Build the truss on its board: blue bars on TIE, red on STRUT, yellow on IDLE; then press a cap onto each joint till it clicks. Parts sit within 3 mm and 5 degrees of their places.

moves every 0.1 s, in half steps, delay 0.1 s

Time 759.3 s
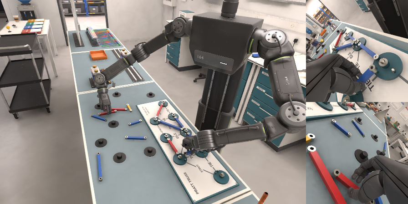C534 R434682493501600500537500407019t513525604i519556605m505556605r491534555l482533550e482602539 L549674409497600501528502404007t513467605i519447606m504449606r492466556l482467550e621600382

L503508500
L503508500
L503506500
L503506500
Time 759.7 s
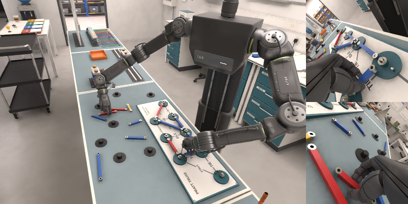C534 R434683493500600500537500407020t513523604i519556605m505556605r491534556l482533550e482603538 L549675409497600501528502404007t513467605i519447606m504449606r492466556l482467550e621600383

Rt500499500
hold
hold
L503502500
L503506500
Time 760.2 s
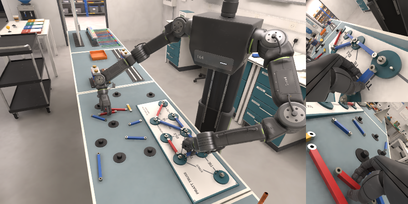C534 R434683493500600500537500407021t512522604i519556605m505557605r491534556l482533550e482603538 L549676409497600501528502404006t513467605i519447606m504449606r492466556l482467550e621601383

L503510500
L503510500
L503508500
hold
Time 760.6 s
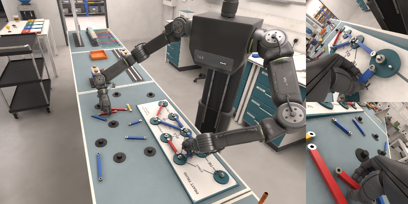C534 R434683493500600500537500407021t512522604i519556605m505557605r491534556l482533550e482603538 L549678409497600501528502404006t513467605i519447606m504449606r492466556l482467550e620601383

hold
Rt501506500i498495500m498493500
Rt502514499i499495500m498492499
Ri499495500m499492499
Rt501514498i500494499m500491497
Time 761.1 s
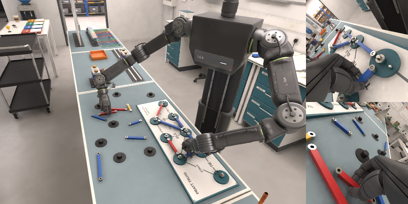C534 R434683493500600500537500407010t513529605i518552605m503551605r491534556l482533550e482603538 L549678409497600501528502404006t513467605i519447606m504449606r492466556l482467550e620602384

Rt500516497i499494500m501491497
Rt500519495
Rt500523491
Rt499520493i500491498m500491496
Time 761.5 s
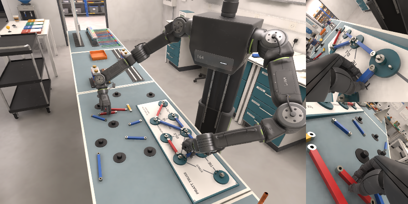C534 R434682493500600500537500407007t514532606i518552607m504550606r491534556l482533550e482603538 L549678409497600501528502404006t513467605i519447606m504449606r492466556l482467550e620602384

Rt498516494
R503500500t497513494
hold
hold
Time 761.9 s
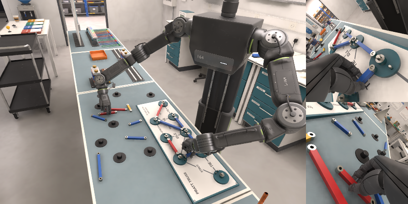C534 R434682493500600500537500407007t513531606i519552607m503550606r491534556l482533550e482603538 L549678409497600501528502404006t513467605i519447606m504449606r492466556l482467550e620602384

hold
R503480500501496502500 L503500500t497497499i499506499m500508497
R506458500501492502500 Lt499499499i500502499m500503499
R519434494500480500500 L503498500t500501500i500499500m500499500
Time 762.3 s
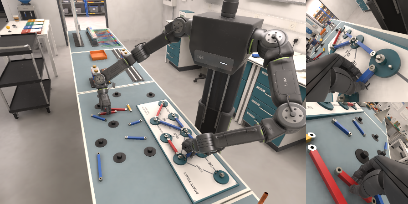C534 R434681493500600500538500408007t512530605i519551607m503550606r491534556l482533550e482603538 L549678409497600501528502404007t513468605i519447607m504449606r492466556l482467550e620602384

R536426487500468500500e489454539 Li500498500m500498500
R558438475500460500500 Lt500501500i500497500m500497500
R576460468500456500500 L504494499i500497500m500497500
R585482463499454498500 L504480499t500506499i500495499m500495499e502486490
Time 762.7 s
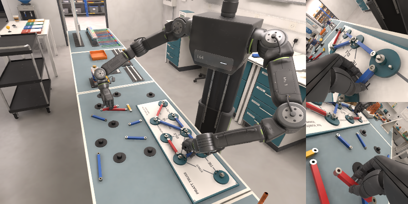C534 R439671491499600501552501414007t512530605i519550607m503550606r491534556l482533550e481596545 L549678409497600501528502404011t513470605i519445607m504447606r492466556l482467550e620602384

R585492463499452498500 L509462495500496500500t500512499i500492499m501491499
R583498464499452498500e496504490 L528452478500486500500t499511499i501494499m501493499
R582498466499452498500e490498485 L551450455500476500500i501498500m501497500
R580498467500452500500e487496482 L574462435499466498500
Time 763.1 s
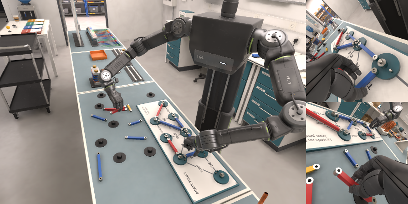C534 R454669484500600501576501435007t512530605i519550607m503550606r491534556l482533550e481595546 L551672407497600501533502405029t513480604i519438605m505439605r492466556l482467550e623598381

R580498467500454500500e485496476 L586476425500460497500
R577498467502454499500e483496472 L590488421500458497500
R576498468500454497500e481494466 L589492419500458497500
R574498469500454497500e481496463 L587492421500458497500
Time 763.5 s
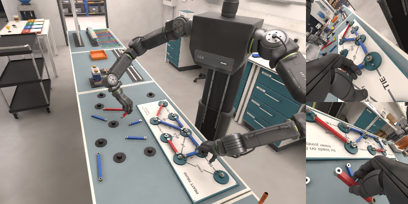C534 R468669478499600501591501458007t512530605i519550607m503550606r491534556l482533550e478594543 L566668394498600500554501416030t513482604i520439606m505439606r492466556l482467550e640591380

R574498469499454498500e481498461 L587492423500458497500
R576500468500454500500e483500456 L580494430500464497500
R576498468500454500500e483502451 L569494439500472500500
R577498467500452500500e484502445 L553496454500482500500
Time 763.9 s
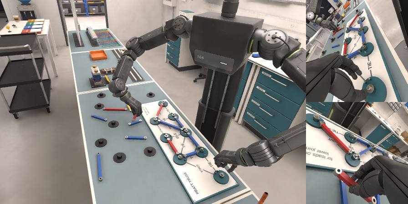C534 R479669473500600501598500482007t512530605i519550607m503550606r491534556l482533550e475593537 L578666382500600500571500429030t513482604i520439606m505439606r492466556l482467550e653585382

R577498467500452500500e484504439 L536496468500490500500
R579500465500454500500e484502434 L521498484
R580500467500454500500e488504428
R584500466502454499500e491504420
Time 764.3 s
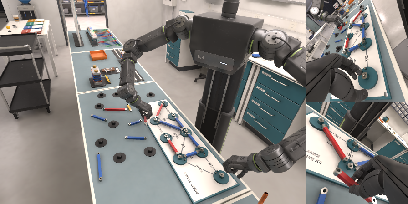C534 R494669466499600501599501513007t512530605i519550607m503550606r491534556l482533550e472593527 L586666375499600500576501435030t513482604i520439606m505439606r492466556l482467550e658582384

R586500464502454499500e494504412 L501498502
R582504466499458498500e497500409
R573510471499464498500e500498412
R554518479500476500500e503498428
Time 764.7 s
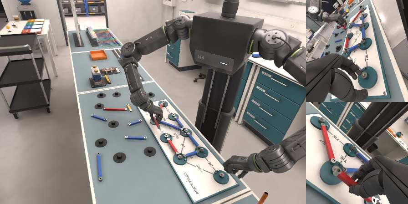C534 R508670460499600501592501539007t512530605i519550607m503550606r491534556l482533550e471594513 L586666375500600500576500435030t513482604i520439606m505439606r492466556l482467550e658582384

R532524488500486500500e505498445
R514518495500494500500e503498468
hold
hold
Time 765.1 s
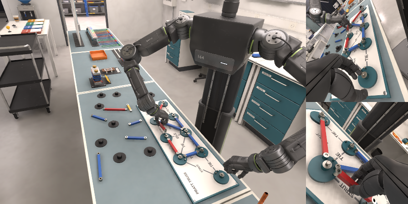C534 R514673457499600501588500548007t512530605i519550607m503550606r491534556l482533550e471593502 L586666375500600500576500435030t513482604i520439606m505439606r492466556l482467550e658582384

hold
R500500503
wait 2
R498500504 L498500504
hold
R498500504
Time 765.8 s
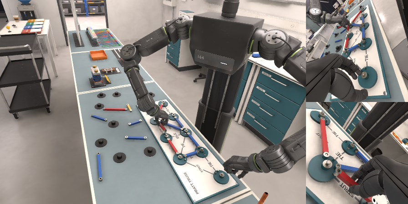C534 R514674457499600501588500548007t512530605i519550607m503550606r491534556l482533550e471593502 L586666375500600500576500435030t513482604i520439606m505439606r492466556l482467550e658582384

L500498503
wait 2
R500500503505508496500
R500500503509514495500
R501502502507514496500
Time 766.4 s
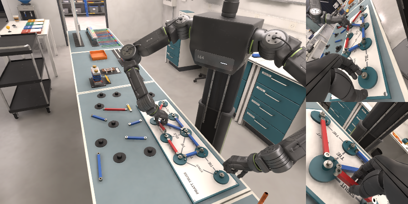C534 R513674457499600501588500547007t512530605i519550607m503550606r491534556l482533550e471593502 L586666375500600500576500435030t513482604i520439606m505439606r492466556l482467550e658582384

hold
R501504502
R500504503
R500510503
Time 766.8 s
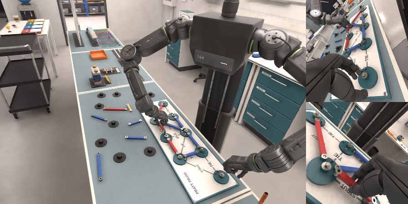C534 R514674457501600505591497541007t512530605i519550607m503550606r491534556l482533550e472594502 L586666375500600500576500435030t513482604i520439606m505439606r492466556l482467550e658582384

R500512503
R500518503
R500518503
R501514502
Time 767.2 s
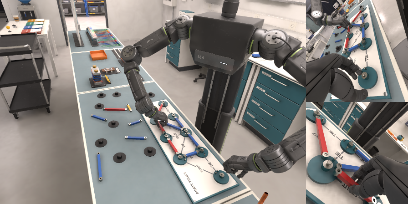C534 R513677458501600505591497541007t512530605i519550607m503550606r491534556l482533550e472595502 L586666375500600500576500435030t513482604i520439606m505439606r492466556l482467550e658582384

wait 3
Rt499504499i500496499m500496498
R501500502t500501500i500501500m500499500
Rt500499500m500501500
Rt500499500i499502500m500502500
